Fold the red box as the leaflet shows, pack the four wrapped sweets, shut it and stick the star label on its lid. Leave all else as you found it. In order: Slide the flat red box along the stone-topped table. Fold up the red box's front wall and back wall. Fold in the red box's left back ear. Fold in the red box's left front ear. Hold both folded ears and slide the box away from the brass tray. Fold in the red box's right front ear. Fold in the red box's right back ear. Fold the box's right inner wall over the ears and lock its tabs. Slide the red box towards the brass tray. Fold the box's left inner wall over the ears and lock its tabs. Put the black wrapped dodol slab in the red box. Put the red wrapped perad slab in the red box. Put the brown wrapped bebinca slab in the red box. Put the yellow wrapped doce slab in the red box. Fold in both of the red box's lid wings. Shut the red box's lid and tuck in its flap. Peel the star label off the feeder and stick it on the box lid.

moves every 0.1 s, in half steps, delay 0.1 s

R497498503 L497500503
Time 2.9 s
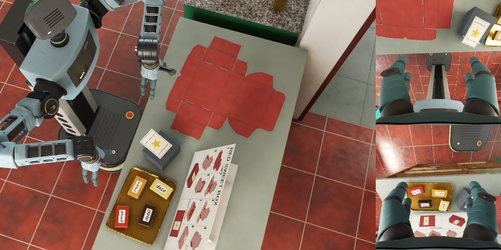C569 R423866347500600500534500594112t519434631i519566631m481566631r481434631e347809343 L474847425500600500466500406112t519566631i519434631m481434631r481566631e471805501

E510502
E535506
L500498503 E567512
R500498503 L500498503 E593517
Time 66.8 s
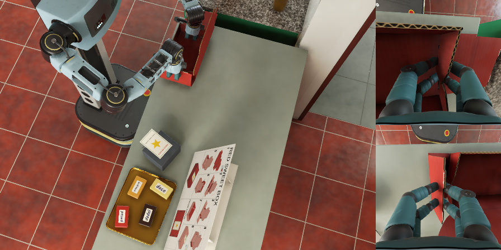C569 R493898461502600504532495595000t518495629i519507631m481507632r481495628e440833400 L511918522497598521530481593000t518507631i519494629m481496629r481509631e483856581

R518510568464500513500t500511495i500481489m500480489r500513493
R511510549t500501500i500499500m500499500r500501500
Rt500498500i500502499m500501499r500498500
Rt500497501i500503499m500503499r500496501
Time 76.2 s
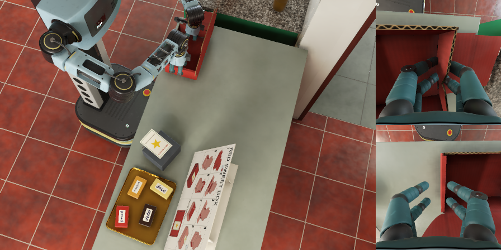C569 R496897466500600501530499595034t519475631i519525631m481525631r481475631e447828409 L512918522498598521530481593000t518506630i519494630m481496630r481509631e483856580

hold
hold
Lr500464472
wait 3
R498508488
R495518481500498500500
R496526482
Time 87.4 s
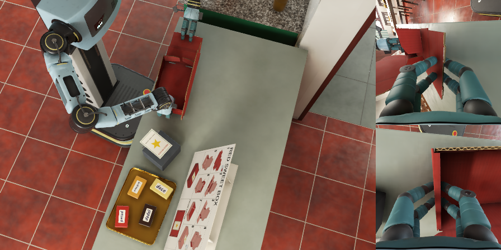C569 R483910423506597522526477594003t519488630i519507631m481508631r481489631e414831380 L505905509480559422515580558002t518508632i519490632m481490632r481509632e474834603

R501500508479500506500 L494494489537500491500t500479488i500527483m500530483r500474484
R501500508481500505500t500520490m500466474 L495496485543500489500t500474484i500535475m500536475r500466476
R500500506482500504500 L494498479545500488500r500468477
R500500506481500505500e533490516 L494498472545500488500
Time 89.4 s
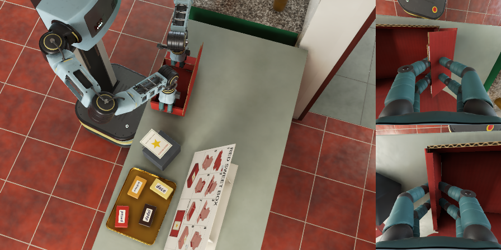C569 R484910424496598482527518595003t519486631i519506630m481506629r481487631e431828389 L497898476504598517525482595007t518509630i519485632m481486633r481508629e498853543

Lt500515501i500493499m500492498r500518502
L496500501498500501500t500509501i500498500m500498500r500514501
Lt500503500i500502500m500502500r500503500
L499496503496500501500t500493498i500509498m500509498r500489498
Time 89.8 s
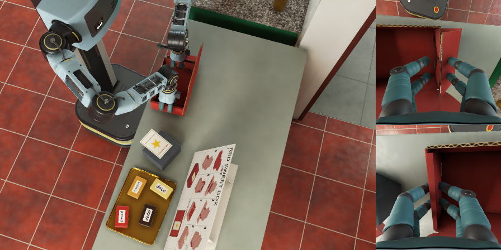C569 R484910425496598482527518595003t519487631i519506630m481506630r481487631e431828389 L497899476504599516525484596032t518526631i519477631m481477630r481527631e498853544

Rt500522488m500469478r500539472 L502476510484500504500t500490498r500486498e512482534
L503456520471500508500e515470567
L504442530461500510500
L506442540457500511500t500498500r500495499
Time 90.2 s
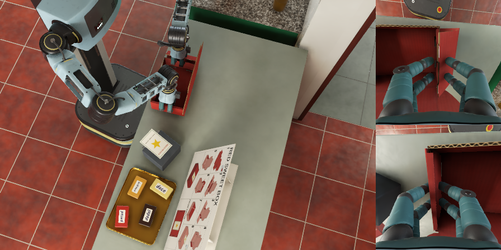C569 R484910425496598482527518595003t519487630i519506630m481506630r481487631e431828389 L497897477503599511525489596020t518520629i519484629m481484629r481520630e499851549

L512452557455500512500t500500501i500499501m500499501r500499500
L516466575456500514500t500503502i500495502m500495502r500503501
L521482588456500514500t500504501i500492502m500493502r500506502
R498498501498500501500 L522496596457500511500t500506501i500491502m500491502r500509502
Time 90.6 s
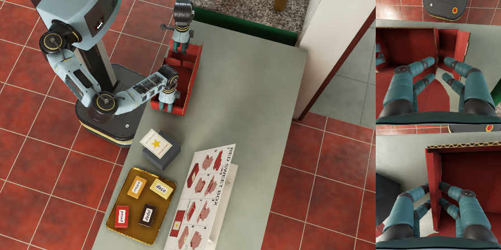C569 R484910425496598482527518595003t519487630i519506630m481506630r481488631e431828389 L499887485495598482524518595017t518518630i519485630m481485629r481516629e497846571

L523514598457500511500i500493501
L521528594457500511500
L520542586455500512500
L521554575455500510500
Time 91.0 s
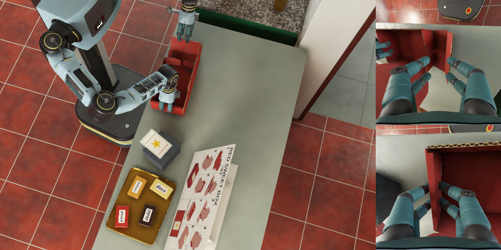C569 R484910425496598482527519595003t519487630i519506630m481506630r481488631e431828389 L502889501488590458522544587031t518524631i519476631m481477631r481524631e484832596

Rt500523488i500471481m500470479r500539471 L518564555457498509500
R499500498498500501500 L513574536457498509500
L505584515457498509500
R497500499 L499584498458498509500
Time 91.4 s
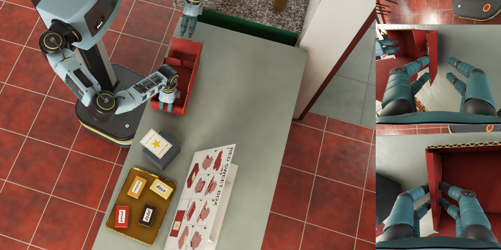C569 R484910425496598482527519595003t519487630i519506630m481506630r481488631e431828389 L505899511482575436518566573032t518524631i519476631m481476631r481524631e478823603

L495562493470498504500
hold
hold
hold
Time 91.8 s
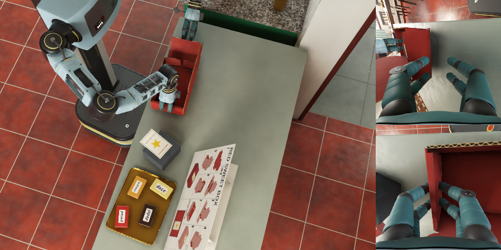C569 R484910425495598482527519594003t519487630i519506630m481507630r481488631e431828390 L506910511480560423515580558032t518524631i519476631m481476631r481525631e477832602

hold
L489494464500502500500
Ri500472482r500539470 L481490430500504500500t500503500i500497500m500497500r500503500
L478482421
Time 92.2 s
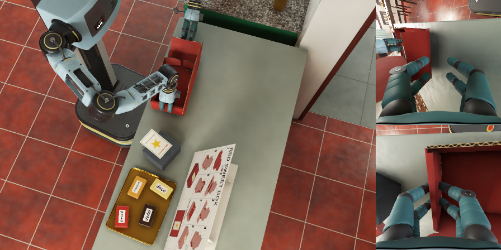C569 R484910425495598482527519594003t519487630i519506630m481506630r481488631e431828390 L505910509480560423515580558032t518524631i519476631m481476631r481525631e477833602

L483476434t500505500i500495500m500495500r500505500
L483476447i500495500m500495500
L484480450t500504500i500494500m500493500r500504500e517510483
L485486452i500496500m500493500r500503500e517514481
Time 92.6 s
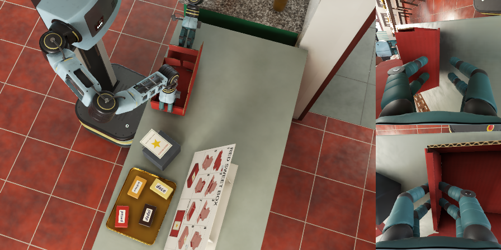C569 R484910425495598482527519594003t519487630i519506630m481507630r481488631e431828390 L502907497479560423516580558040t518529631i519472631m481473631r481528631e479838598

L485490452i500498500m500494500
L485492452
L485496452
L486500454
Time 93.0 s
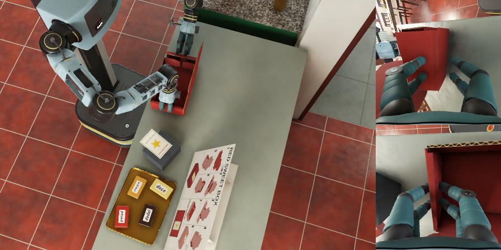C569 R484910425495598482527519594003t519487630i519506630m481507630r481488631e431828390 L500905490479560423516580558046t518531631i519469631m481468631r481531631e482840595

L484504457504500499500m500501500
L487502464514500497500m500502500
Ri500472483m500470480r500540469 L487500471525500493500m500503500
L492502477531500491500
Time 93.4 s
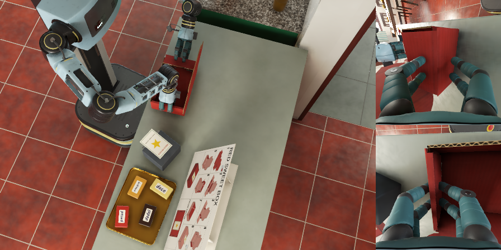C569 R484910425495598482527519594003t519487630i519506630m481507630r481488631e431828390 L498905483479561423516579559046t518531631i519468631m481466631r481531631e484844591

L494504483533500490500t500499500i500502500m500504500r500499500
L496508489533500490500t500496499i500506499m500505499r500494499
L497512492535500490500t500492499i500512498m500511498r500488498
L498514494535500490500t500495499i500508499m500508499r500491498
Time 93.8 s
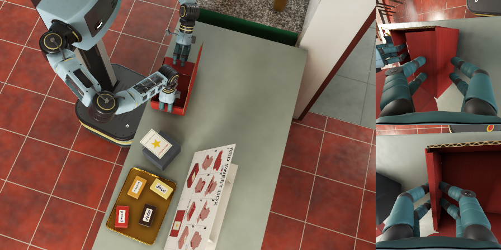C569 R484910425495598482527519594003t519487630i519506630m481507630r481488631e431828390 L497906479482574435519568571046t518531631i519469631m481467631r481531631e488845586

L498516494535498490500t500496500i500508499m500508499r500493499
L498518494536498489500t500496499i500508499m500507499r500494499
L496520495538500488500t500501501i500499501m500499501r500502501
L498524494543500489500t500498500i500504500m500504500r500498500
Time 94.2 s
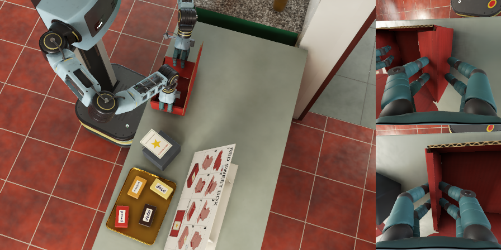C569 R484910425495598482527519594003t519487630i519506630m481507630r481488631e431828390 L497908478486586450522551583033t518524630i519475630m481475630r481521630e492847579

L498524494545500488500t500498500i500505500m500505500r500497500
L495526493547500488500i500507499m500507499r500495499
L495524493548500487500t500495499i500510498m500509498r500493498
L495522493547500488500t500502501i500500501m500500501r500505502
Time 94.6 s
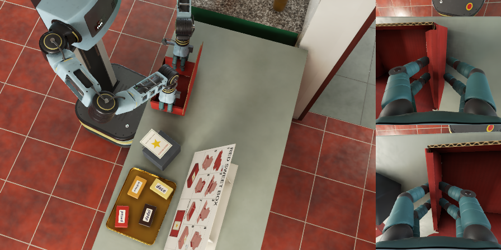C569 R484910425495598482527519594003t519487630i519506630m481507630r481488631e431828390 L497912478492596472525529592029t518522630i519476630m481477630r481519630e496850567

L495516493540500488500t500498501i500497501m500497501r500504502
L497512497529500492500t500498501
L498506501517500494500
L500500506504500499500t500496500
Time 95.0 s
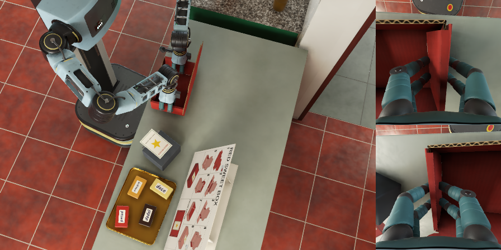C569 R484910425495598482527519595003t519487630i519506630m481507630r481488631e431828390 L497916477499600500526500597027t518520631i519476631m481477631r481520631e498852553

L501500508492500501500t500496500
Rt500523487i500472483m500471480r500540467 L501498510484500504500t500496500e500492536
L501498510479500506500t500496500i500501500m500500501
L499496509477500506500t500496500i500501500
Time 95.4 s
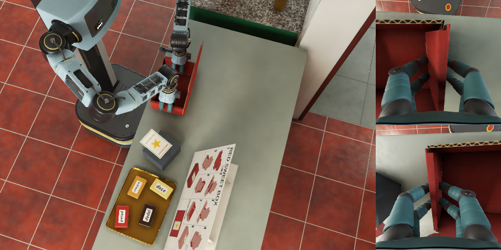C569 R484910425495598482527519595003t519487630i519506630m481507630r481488631e431828390 L497916477500600500526500597025t518516631i519475631m481475631r481521631e498852555

L499496509477500506500t500495500i500501500m500501500
L498496507477500506500t500496499i500508498m500509498r500493498
L499496504477500506500t500488494i500525492m500525491r500478491
L499496504481500505500t500480488i500538482m500538482r500466482
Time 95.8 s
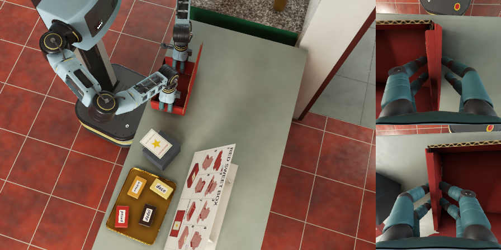C569 R484910425495598482527519594003t519487630i519506630m481507630r481488631e431828389 L497916479496599485526515595022t518512631i519473631m481473632r481520631e497851563

L501496504484500504500t500477486i500539480m500539479r500468481
Lm500536481r500473484
L497496499494500502500i500524487m500524487
Lt500483490r500478486
